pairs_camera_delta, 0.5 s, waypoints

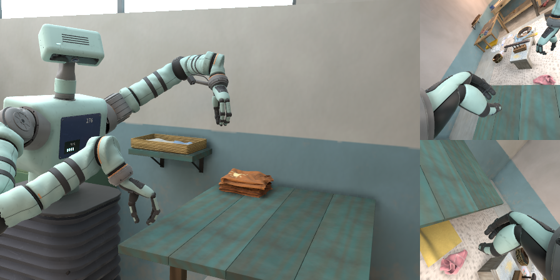R -173 204 1009, -3 99 16, 100 4 -6, 19, tips 13 24 105, 18 55 105, 3 56 105. L 32 -57 1212, -3 99 16, -39 -15 91, 19, tips 13 -23 105, 18 -55 105, 3 -55 105. Base. Camera 1324, 3 -99 -16

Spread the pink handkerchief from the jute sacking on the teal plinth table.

R: position x=+0 y=+0 z=+0 rotation rx=+0.0 ry=+0.0 rz=-0.1 grip=-1 thumb thumb_x=+0 thumb_y=+0 thumb_z=+0 middle middle_x=+0 middle_y=-1 middle_z=+0 | L: position x=+0 y=+0 z=-1 rotation rx=+0.5 ry=+0.0 rz=+0.1 grip=-1 thumb thumb_x=+0 thumb_y=+1 thumb_z=+0 index index_x=+0 index_y=+1 index_z=+0 middle middle_x=+0 middle_y=+0 middle_z=+0 | base forward=+2 left=-13 turn_left=+0.0
